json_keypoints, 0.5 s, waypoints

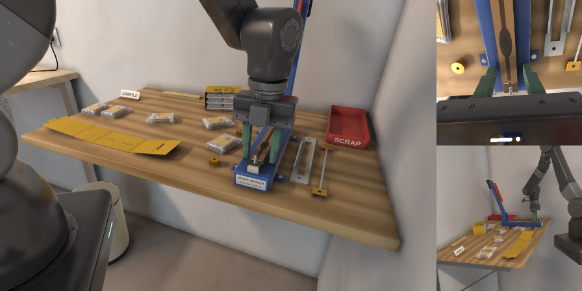R 463 135 53, -1 0 -100, 82 -57 0, 44. Base. Camera 291 -281 309, 18 86 -47, 98 -20 1
{"arm": {"points": [463.7, 134.7, 173.3, 436.6, 152.8, 53.5, 489.3, 116.5, 53.2]}, "base": [0.0, 0.0, 0.000]}

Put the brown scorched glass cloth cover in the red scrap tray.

{"arm": {"points": [463.6, 134.1, 173.0, 445.4, 146.1, 53.2, 480.4, 122.6, 52.9]}, "base": [0.0, -0.1, 0.000]}
